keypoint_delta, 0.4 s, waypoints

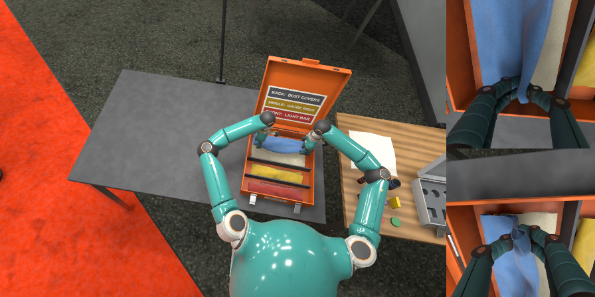R 476 1065 553, 1 100 3, -18 3 -98, 0, tips 0 -9 146, 12 4 147, -12 5 146. L 238 1066 592, 1 100 3, -17 3 -99, 0, tips 0 11 146, 12 -5 148, -12 -6 147. Base. Camera 1124, 4 89 46, 100 -5 0

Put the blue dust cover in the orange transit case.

R500514501494501471494496471t500530482i500475485m500477487 L500514502495496471495501471t500469481i500526486m500523487 B500501500
